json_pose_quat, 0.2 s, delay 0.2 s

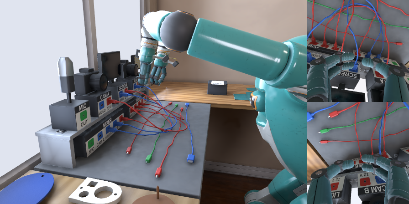R 572 -184 140, 19 -3 -98, 21 98 1, 15, tips 0 -17 129, 12 16 131, -12 16 131. L 582 22 175, 19 2 -98, -23 97 -2, 15, tips 0 17 130, 12 -15 131, -12 -16 131. Base. Camera 308 833 346, 26 -93 -27, -96 -27 -1
{"right": {"position": [0.572, -0.184, 0.140], "rotation": [0.097, 0.104, 0.990, -0.004], "gripper": 0.015, "thumb": [0.000, -0.017, 0.129], "index": [0.012, 0.016, 0.131], "middle": [-0.012, 0.016, 0.131]}, "left": {"position": [0.582, 0.022, 0.175], "rotation": [0.098, -0.114, 0.989, -0.001], "gripper": 0.015, "thumb": [0.000, 0.017, 0.130], "index": [0.012, -0.015, 0.131], "middle": [-0.012, -0.016, 0.131]}, "base": [0.000, 0.000, 0.000]}

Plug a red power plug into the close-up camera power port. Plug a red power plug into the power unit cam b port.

{"right": {"position": [0.565, -0.209, 0.168], "rotation": [0.092, 0.255, 0.962, -0.021], "index": [0.012, 0.015, 0.131], "middle": [-0.012, 0.016, 0.130]}, "left": {"position": [0.576, 0.079, 0.174], "rotation": [0.093, -0.262, 0.960, 0.017], "gripper": 0.016}}
